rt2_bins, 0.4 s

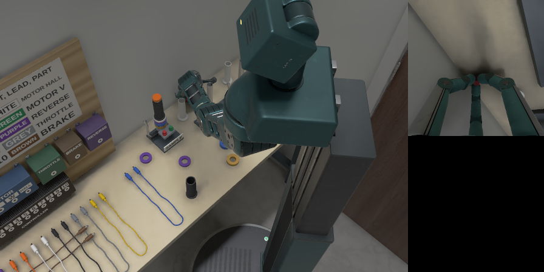R 315 -539 20, 18 -15 -97, 19 97 -12, 7, tips 0 -10 151, 10 6 151, -11 6 151. Base. Camera 126 556 1338, 6 -57 -82, -99 -10 -1

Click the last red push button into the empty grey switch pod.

0 128 129 131 128 128 128 228 128 128 127 127 128 127 128 127 127 128 128 128
